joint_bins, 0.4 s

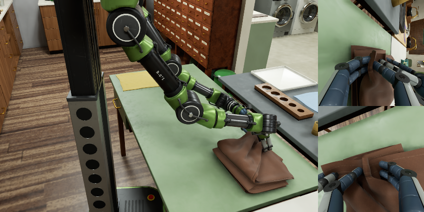R joints -3 28 52 53 -71 64, 689 -89 864, 34 18 -92, 12 -98 -14, 38, tips 0 -28 146, 12 26 147, -12 27 147. L joints -4 24 37 108 -64 42, 671 3 869, 50 -63 -60, 12 -63 77, 1, tips 0 10 143, 12 -8 144, -12 -10 145. Torso joints 733. Base. Camera 136 -1063 1687, 5 85 -52, 100 -6 0

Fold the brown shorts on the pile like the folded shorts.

128 128 127 128 128 127 58 128 132 127 128 123 127 128 124 127 128 128 128 128 128 128 0 128 128 128 128 128 128 128 128 128 128 128 128 128
